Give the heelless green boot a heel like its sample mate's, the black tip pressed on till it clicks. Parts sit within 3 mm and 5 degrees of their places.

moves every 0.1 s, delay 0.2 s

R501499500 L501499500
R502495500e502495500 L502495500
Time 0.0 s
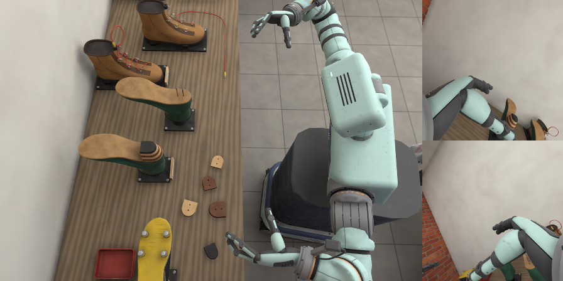C566 R540656394480506402406470517081t513490603i518589604m503590605e607710474 L517660271451518585587498550081t513510603i518411604m503411605e584709205

R504488500500500501500e509484500 L504488499500500501500e507487499
R506480499e513474499 L505480499e510479498
R506474499e514468499 L506474500e509471498
R503472500e513464498 L504472500e510467498
R501476500500500500500e511468498 L501476499e510470498
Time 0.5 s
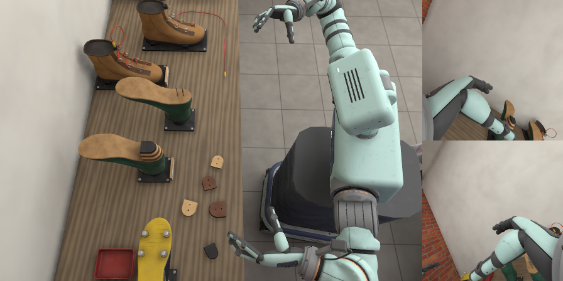C566 R541649393480506402407469517081t513490603i518589604m503590605e610703474 L519654271451517586587499550081t513510603i518411604m503411605e587704205

R499478501e509470498 L499477500e509471498
R499480501e508473498 L499480500e508474499
R500482500e507475498 L499482501e506476498
R499481500e507473498 L500480501e506475499
R499482501e506475498 L500481500e506475499
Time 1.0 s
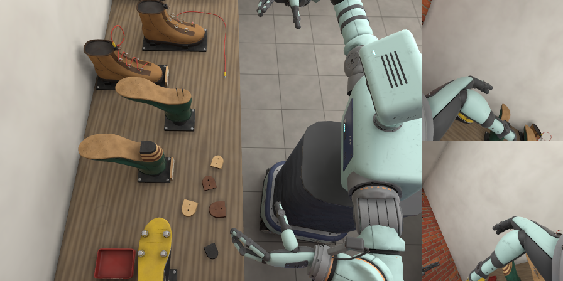C566 R541637393480506402407469517081t513490603i518589604m503590605e616686473 L519641271451517586587498550081t513510603i518411604m503411605e592688204

R499488501500501499500e505481499 L499488500e506480498
R498496501e502491499 L498496500500500499500
Re501498500
hold
hold
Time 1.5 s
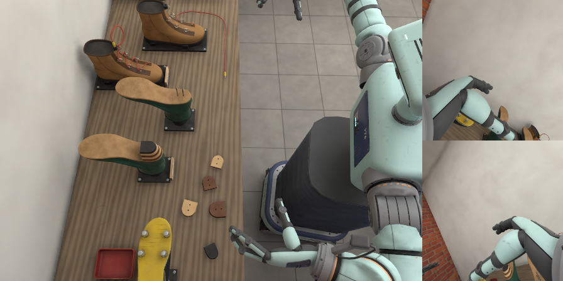C566 R540631394479506402406469518081t513490603i518589604m503590605e619675472 L518636271452518586587498550081t513510603i518411604m503411605e595677203

hold
B500500501
B498501511
B496501528
B494502543
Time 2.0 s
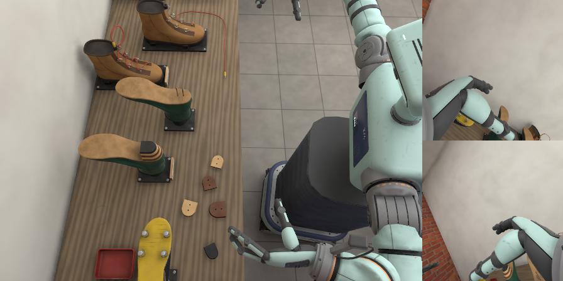C566 R539631393480506402406469517081t513490603i518589604m503590605e619675472 L518636271451518585586498550081t513510603i518411604m503411605e595677203

B493502548
B494502542
B496502528
hold
hold
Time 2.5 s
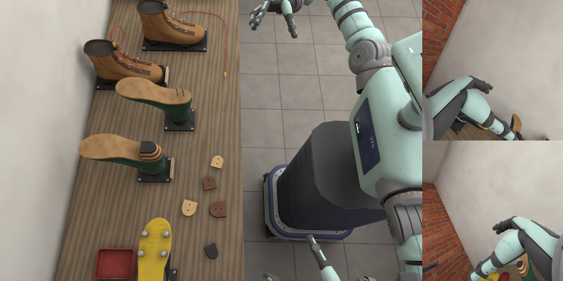C566 R535631377495507400405469503081t513490603i518589604m503590605e602675467 L532635252439518577578498563081t513510603i518411604m503411605e618677198

hold
hold
hold
hold
hold
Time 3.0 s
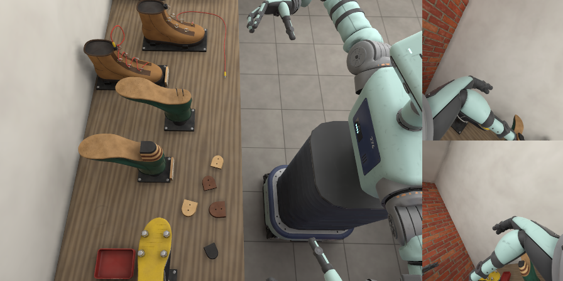C566 R534631377496506400405470502081t513490603i518589604m503590605e600675466 L532636252438518576577498563081t513510603i518411604m503411605e620677197

R501499500
hold
hold
hold
Ri499500500m500489500
Ri497500500m500467492
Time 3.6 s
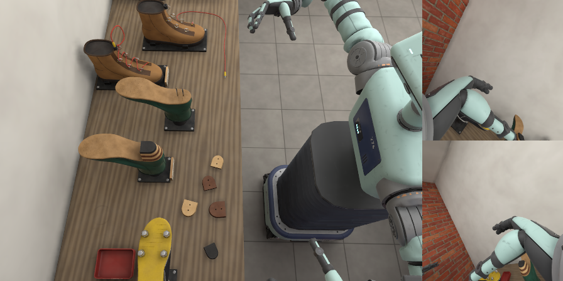C566 R534631376496506400405469502081t513490603i518589604m503590605e600675466 L532635252438518576577498563081t513510603i518411604m503411605e620677197

Ri496500500m501452473
Ri496500500m502459461
Rm502478465
hold
hold
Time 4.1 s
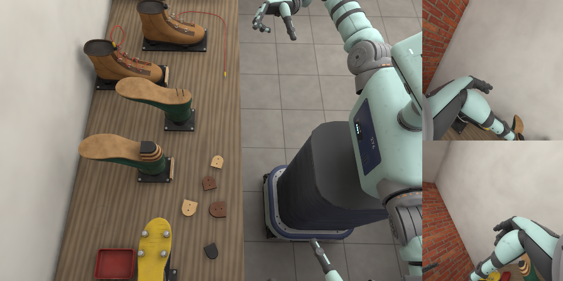C566 R534631376496506400405469502064t513490603i514589604m504543583e600675466 L533635252438518576577498563081t513510603i518411604m503411605e620677197

hold
R500499501
R493503504499501499500m500500499
R479512510497504497500e491514497
R462525515496506495500e484527495
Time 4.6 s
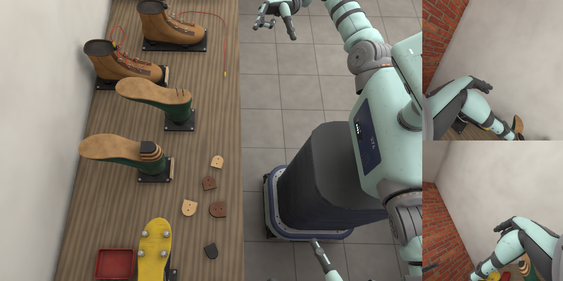C566 R534631376496506400405469502060t513490603i513588604m505537563e599675466 L533635252438518576577498563081t513510603i518411604m503411605e620677197

R446542514496508492500e477535490
R436562507498509489500e472541484
R433584491501508486500e467545476
R437604469506505484500
R451615444511502484500e460546457
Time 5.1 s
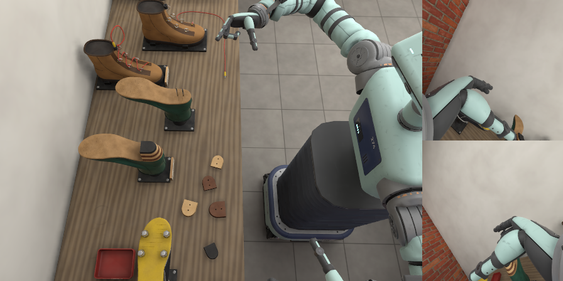C566 R510650382485502401403482515060t513489603i513588604m505537562e589691462 L532635252438518576577498563081t513510603i518411604m503411605e620676197

R470619422516498486500e461543448
R492615409521494490500e465536443
R512603406523490495500e470527442
R525586414522488498500e476520446
R530568428520489501500e482513452
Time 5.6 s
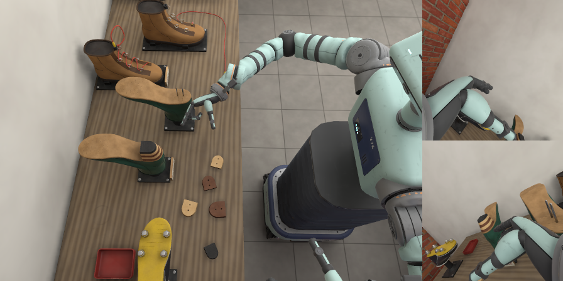C566 R488720343491532406401504510060t513489603i513588604m505537562e566717431 L532636252438518576577498563081t513510603i518411604m503411605e620677197

R529549446516490503500e487508462
R522530466511493503500e492503475
R511514485506496502500
R504503496
hold
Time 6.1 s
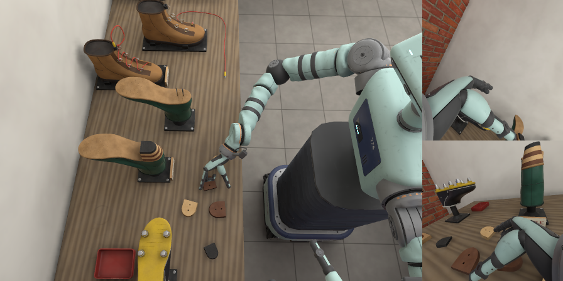C566 R501750312506557418400500493060t513489603i513588604m505537562e560722413 L533636251438518576577498563081t513510603i518411604m503411605e620677197

hold
hold
hold
hold
R502496502
hold
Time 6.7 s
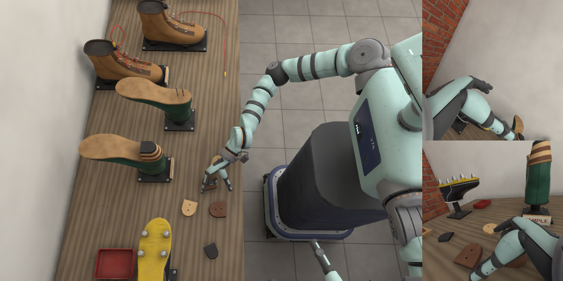C566 R501750312506558419400500493060t513489603i513588604m505537562e560722413 L533636251438518576577498563081t513510603i518411604m503411605e621677197

hold
hold
R501503494t500504501i500496501
R502508487t500510501i500495501
R502510484t500508501i500495501
R502511483t500506500i500498499
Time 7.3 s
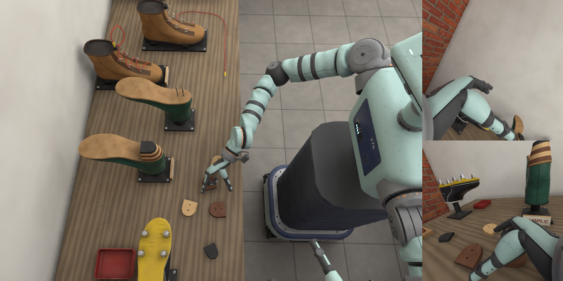C566 R502751311506558419400500493059t513490603i513587605m505537562e560722412 L533635252438518576577498563081t513510603i518411604m503411605e621677197

R502511484i500501499
R502509486i500502499
R502507489i500503498
R502506491t500503500i500503498
R502504493t500506500i500507498
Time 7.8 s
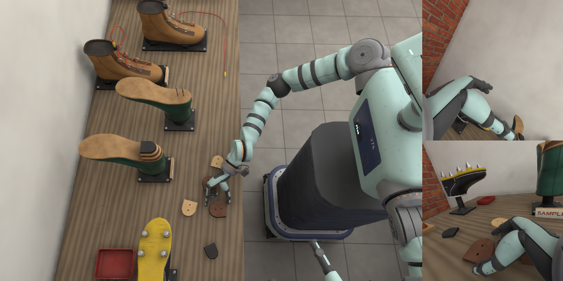C566 R502757301506558419400500493045t513499604i513577607m505537562e561726402 L533636251438518576577498563081t513510603i518411604m503411605e620677197

R501502496t500506500i500508498
R501500498t500506500
Rt500505500
Rt500505500
hold
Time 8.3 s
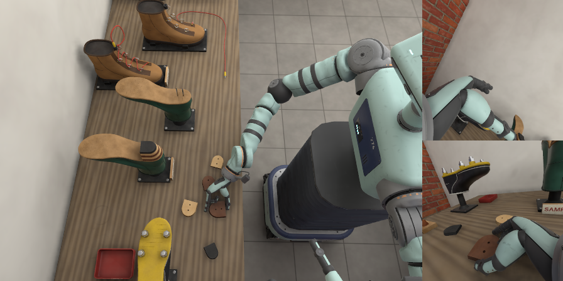C566 R503760298506558419400500493042t513505604i513582606m505537562e561728398 L533636251438518576577498563081t513510603i518411604m503411605e620677197

Rt500504500
hold
Rt500503500
hold
Rt500503500
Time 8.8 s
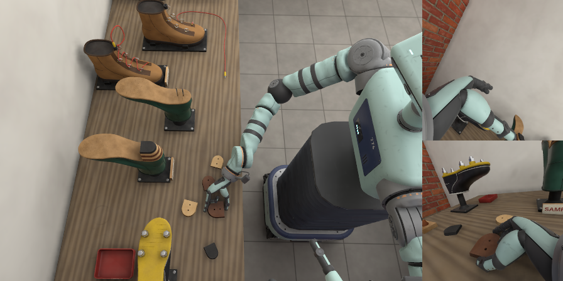C566 R503760298506558419400500493038t513510604i513583606m505537562e562728398 L533636251438518576577498563081t513510603i518411604m503411605e620677197

hold
hold
hold
hold
R501498501t500498500i499500500
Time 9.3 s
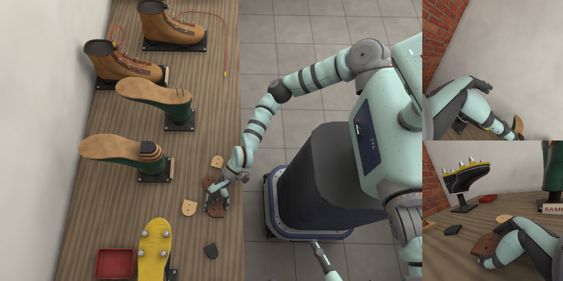C566 R503760298506558419400500493035t513513604i513584606m505537562e562728398 L533636251438518576577498563081t513510603i518411604m503411605e620677197

Rt500502500i500496501m500500499
Rt500507500i500491502m500500497
R501498501t500509499i500490502
Rm500500497
Rt500508499m500500497
hold
Ri500493501m500500497
Rt501509499
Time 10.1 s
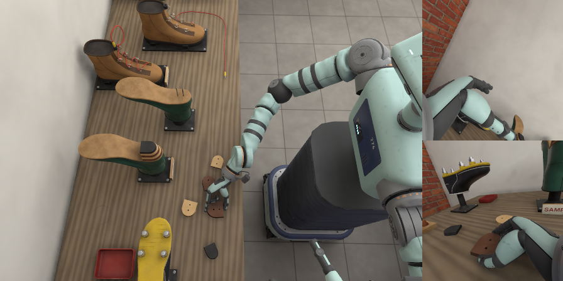C566 R503760298506558419400500493032t513514604i513580607m505537557e562728398 L533636251438518576577498563081t513510603i518411604m503411605e620677197

hold
Ri500492501m500500498
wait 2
Rm500501498
R501498501
R501494501
R500489502
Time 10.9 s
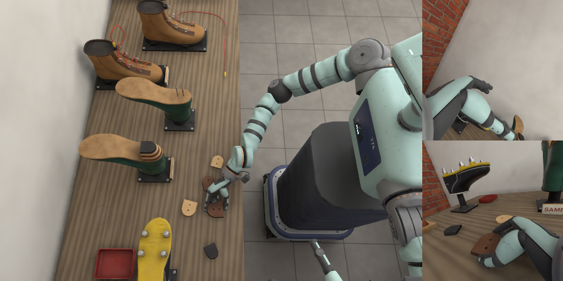C566 R503760298506558419400500493032t513514605i513580606m505538553e562728398 L533636251438518576577498563081t513510603i518411604m503411605e620677197

R501480505500505500500
R503472512500510500500e509509506
R503478527500515500500e518515513
R503489540500518501500e527521517
R503496545500519501500
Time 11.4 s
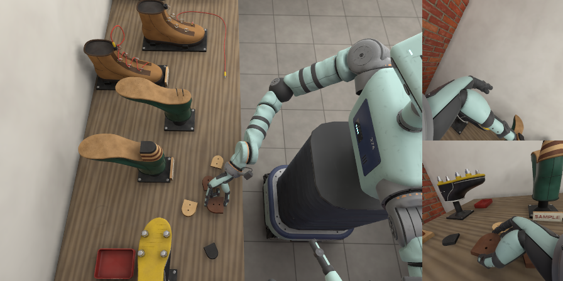C566 R503750304495558419400501507032t513514605i512580606m505538553e566732402 L533636251438518576577498563081t513510603i518411604m503411605e620677197

R503499544500519500500
R503500542500519500500
R503500540500519500500e528515505
R503499539500519500500e526512503
R503499539500519500500e526512500
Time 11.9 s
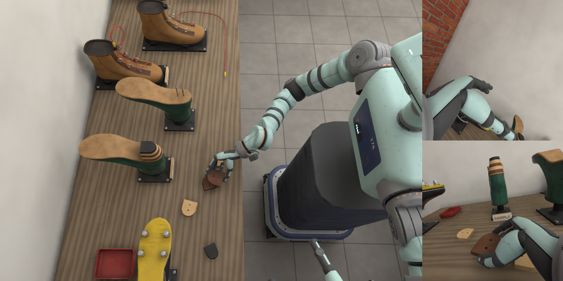C566 R503750326469558425408500538032t513514605i512580606m505538553e580741408 L533635252438518576577498563081t513510603i518411604m503411605e620677197

R504500538500519500500e525511497
R503500537500519501500e523510495
R503499537500519501500e521509494
R503500538501519500500e519507493
R502500538501519500500e517506492
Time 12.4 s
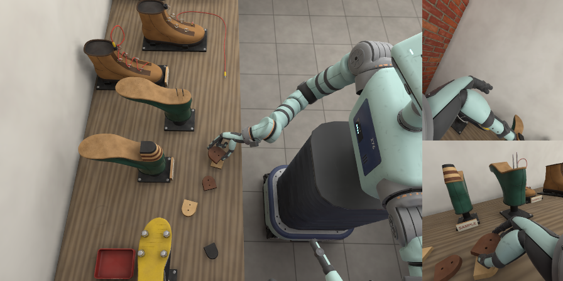C566 R504750348444558441427500568032t513514605i512580606m505538553e594747408 L533636252438518576577498563081t513510603i518411604m503411605e620677197

R502499539500519500500e515505492
R503499540500519500500e514505491
R502500541500519500500e512504492
R502502542500519500500e509503493
R502505541500518500500e508502494
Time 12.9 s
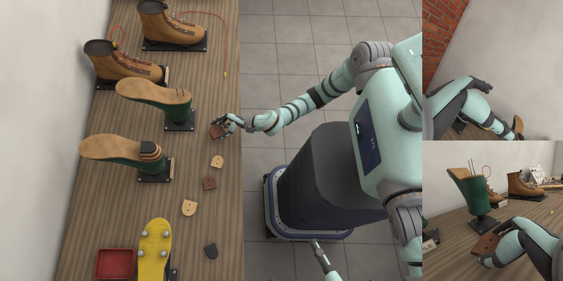C566 R504750370427559464456500590032t513514605i512580606m505538553e603750405 L533636251438518576577498563081t513510603i518411604m503411605e620677197

R502515530501516500500e506502493
R501523516501513500500e504502492
R501520506500507500500
R501511502t500507499i500494501
R501505501t500502500i500498501
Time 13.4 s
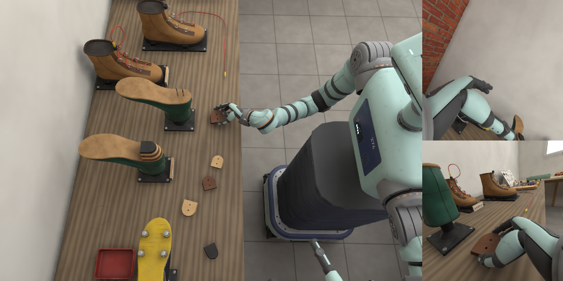C566 R505757386420558486483500599032t513514605i512580606m505538553e608751402 L533636252438518576577498563081t513510603i518411604m503411605e620677197

Rt500499500i500501500
Rt500498500i500501500
hold
hold
hold
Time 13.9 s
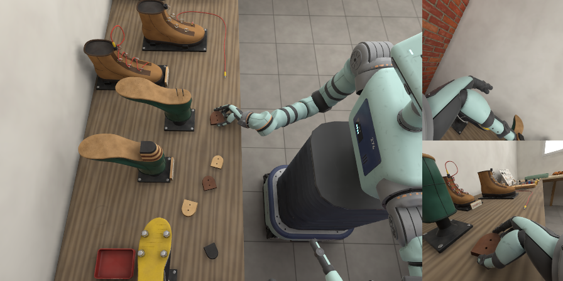C566 R505760386420559487483500599035t513513605i512582606m505538553e608752402 L533635252438518576577498563081t513510603i518411604m503411605e620677197

R503487501500498500500
R505477502500494500500
R504481503500488500500t500495500i500501500m500499504
R502488504500484500500t500488500i500503499m500498506e501493534
R501491505500482500500i500502499m500498506e500490540
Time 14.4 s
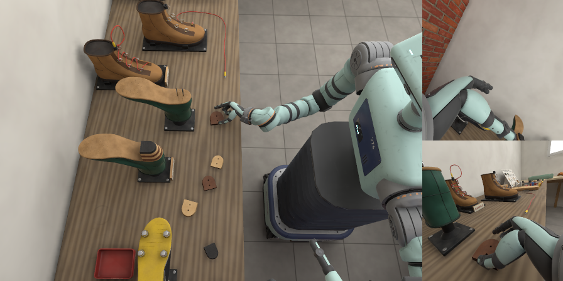C566 R506754387421559481477500597035t513512605i512581606m505538553e609752403 L533636251438518576577498563081t513510603i518411604m503411605e620677197

R500492505500481499500i500500499m500500505e500487541
R500493506500481499500t500496500i500499500m500500504e498484542
R499494507500482500500i500500499e498480543
R498496508500482500500i500500499m500500502
R498497509500481500500i500501499
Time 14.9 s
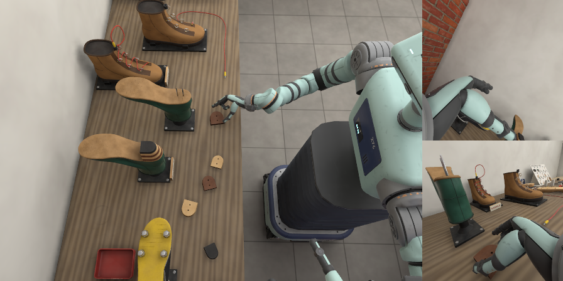C566 R506750388433560456445500583044t513500605i512578607m505536561e609745424 L533636252438518576577498563081t513510603i518411604m503411605e620677197

R498498508500481500500i500502498
R497498508500481499500
R497498508500481499500i500502498
R498498507500482500500
R497498507501482500500
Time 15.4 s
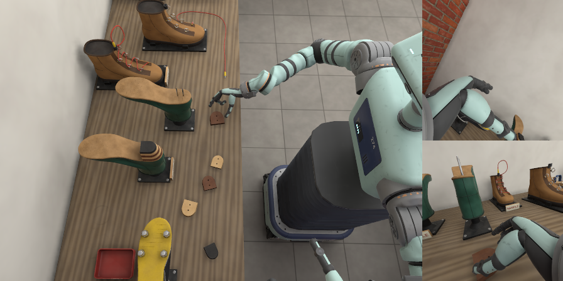C566 R505749391454561435419500558045t513500605i513577606m505536562e607730445 L533635252438518576577498563081t513510603i518411604m503411605e620677197

R497498507501481500500
R497498507500481499500
R497499506500481499500
R498498506501484500500
R498498505501488500500
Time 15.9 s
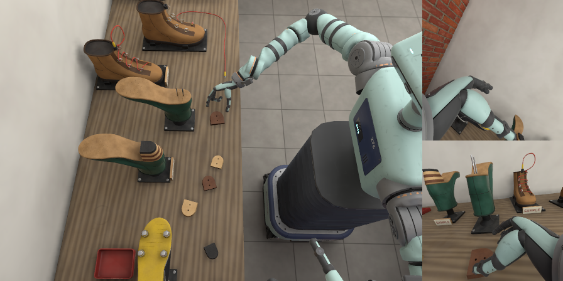C566 R504749394480561424403500526045t513500605i513578605m505536562e597706459 L533635252438518576577498563081t513510603i518411604m503411605e621677197

R498498505500490500500e464450491
R498497507500489500500e468461487
R499498506501484499500
R498499508502484499500
R497499512501488499500
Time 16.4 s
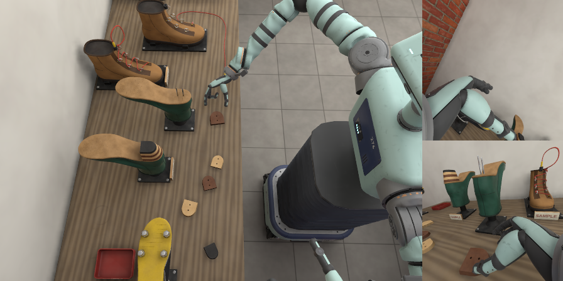C566 R502749398501562421400499499045t513500605i513578605m505536562e574675456 L533636252438518576577498563081t513510603i518411604m503411605e620677197

R498499510501492499500
hold
hold
hold
hold
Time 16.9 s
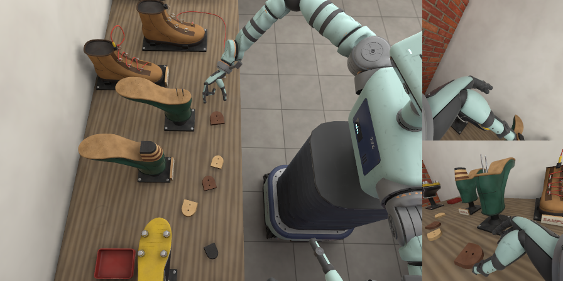C566 R501749402511563423401500486045t513500605i513578605m505536562e569672453 L533635252438518576577498563081t513510603i518411604m503411605e620677197

hold
hold
R501499499
hold
R501499500
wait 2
R502505492
R504512483
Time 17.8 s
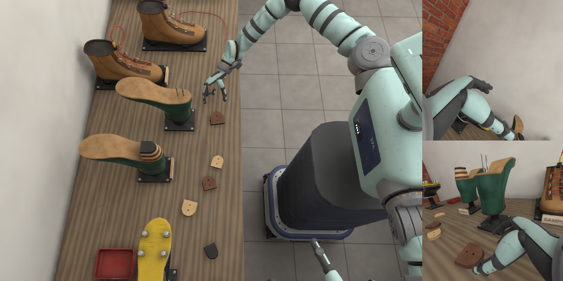C566 R501749401511563423401500486045t513500605i513578605m505536562e569672452 L533635252438518576577498563081t513510603i518411604m503411605e620677197

R504515479
R504515479
R504513482
R504511486t500502500i500497500
R503508489500500501500t500504500i500495500
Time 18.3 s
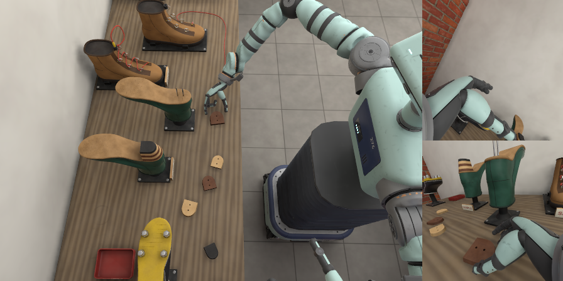C566 R503757392511563423401501486045t513500605i513578605m505536562e567678451 L533635252438518576577498563081t513510603i518411604m503411605e620677197

R502505493i500495500
R501502497t500504500i500495500
Rt499504500i500495500
Ri500494500
Rt499503500i500494500
Rt499503500i500495500
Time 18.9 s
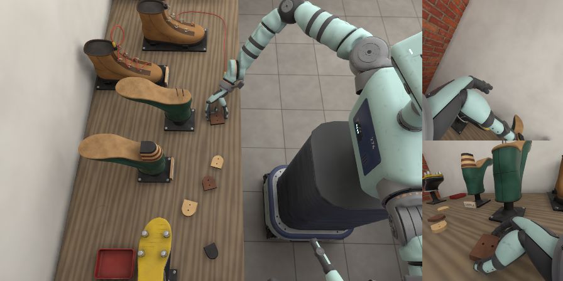C566 R503760388511563423401500486038t514504605i513572605m505536562e567683450 L533635252438518576577498563081t513510603i518411604m503411605e620677197

Rt499499500i500499500
Rt499504500i500495500
Rt499508500i500491500m500500498
Rt499511500i500489499m500500497
hold
Rt499512500i500489499m500500497
Rt499512499m500500497
R501499500
R501496500m500500497
R500492501
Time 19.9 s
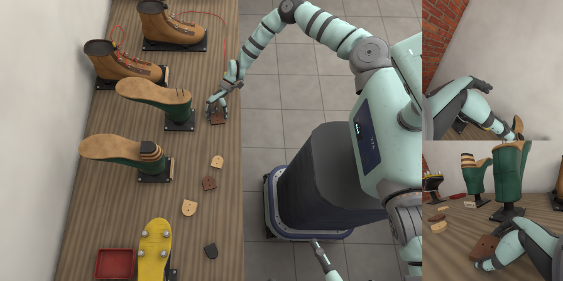C566 R503760388511563423401500486034t514506605i513569605m505536557e567683450 L533635252438518576577498563081t513510603i518411604m503411605e620677197

R500485501500501500500
R501480500500504500500t501511500i501488499m500500498
R501476500500510500500
R502476500499514500500
R503478499499515500500
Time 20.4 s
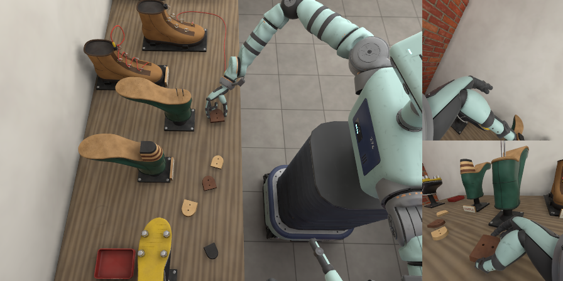C566 R503753388507563423400500491034t513506605i513569605m505536554e569679452 L532635252438518576577498563081t513510603i518411604m503411605e620677197

R503479499500514500500i501489499m500501499
R502479501500515500500e535543508
R500478501500518501500e527539502
R499477501500519501500e518532497
R499477500500519501500e511527494
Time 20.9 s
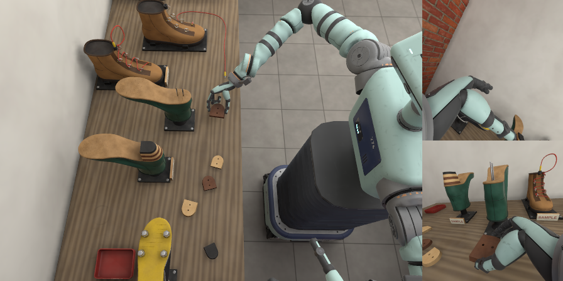C566 R503742387485563424402501520034t513506605i513568605m505537553e587694460 L533635252438518576577498563081t513510603i518411604m503411605e621677197

R499478499500519501500e504523492
R499480499500518501500
R499480499500518501500
R500480499500518501500
R499480498500518500500
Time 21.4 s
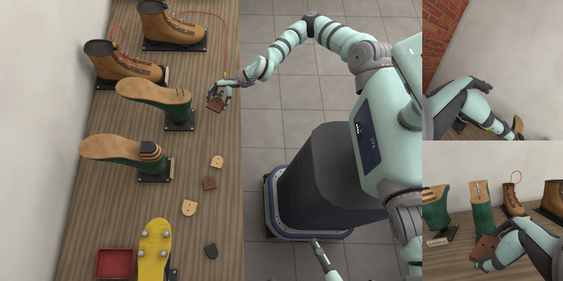C566 R502731388459563434415500553035t513506605i513568605m505537553e592707457 L533635252438518576577498563081t513510603i518411604m503411605e620677197

R499480497500518500500
R499480497500518500500
R498480497500518500500e480531463
R497480497501518500500e481540449
R496480497501518500500e481537441
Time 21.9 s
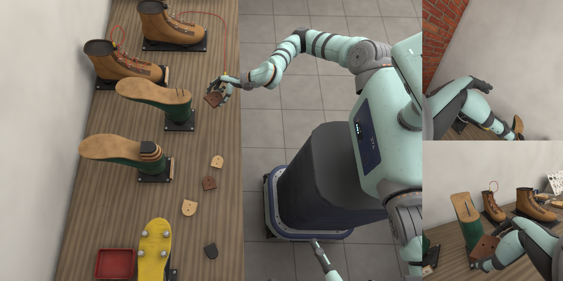C566 R500720388439563452439501579035t513506605i513568605m505537553e585717448 L533635252438518576577498563081t513510603i518411604m503411605e620677197

R495480496501518500500e481531435
R494480496501518500500e481522432
R492480496500518500500e482512434
R490480495500518500500e481501440
R488481495501518500500e480492449
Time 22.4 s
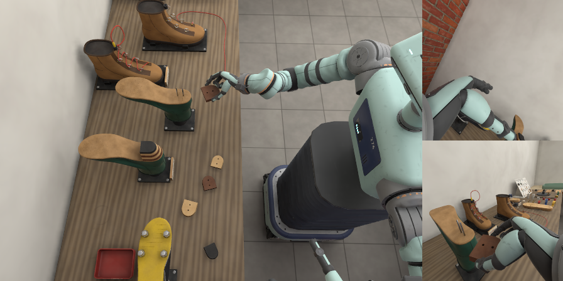C566 R496709387425563478473501596035t513506605i513568605m505537553e573736408 L533636251438518576577498563081t513510603i518411604m503411605e620677197

R486481495501518501500e480487457
R485483495501514501500e483485466
R485485496501508500500e486485476
R490489498501504500500e491489486
R497495499
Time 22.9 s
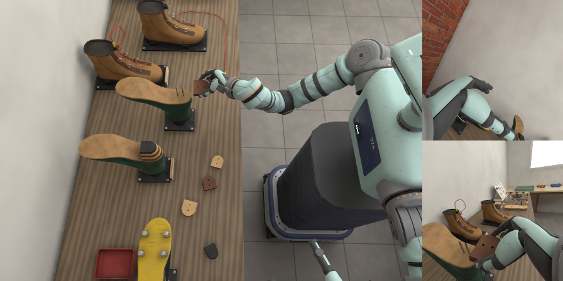C566 R489701386422563500500500600035t513506605i513568605m505537553e564731389 L532636251438518576577498563081t513510603i518411604m503411605e620677197

hold
hold
hold
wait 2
R501498502
hold
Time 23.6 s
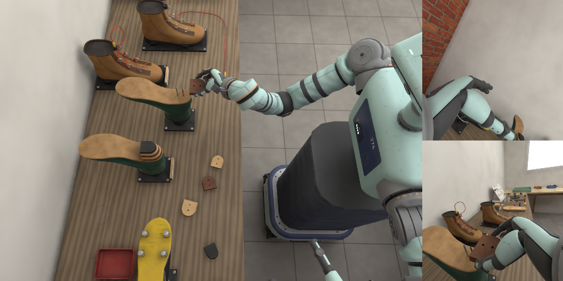C566 R487699385422563502502500600035t513506605i513568605m505537553e562729385 L533636251438518576577498563081t513510603i518411604m503411605e621677197

hold
R499499501
R489499502
R479498502
R476498503
